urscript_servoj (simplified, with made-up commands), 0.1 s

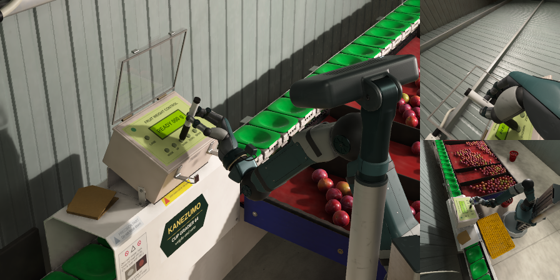R joints -31 23 114 -76 100, 582 351 220, 24 84 48, 91 -37 17, 12, tips 15 34 124, 22 60 125, 4 60 124. Torso joints 460. Camera -941 616 973, 87 -17 -47, -21 -98 -2
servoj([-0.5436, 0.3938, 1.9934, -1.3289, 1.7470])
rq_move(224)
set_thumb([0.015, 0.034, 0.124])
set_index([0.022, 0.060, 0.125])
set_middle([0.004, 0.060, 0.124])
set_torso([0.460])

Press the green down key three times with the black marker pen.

servoj([-0.5468, 0.4186, 1.9842, -1.3442, 1.7456])
rq_move(255)
set_thumb([0.016, 0.050, 0.119])
set_index([0.021, 0.049, 0.121])
set_middle([0.004, 0.055, 0.122])
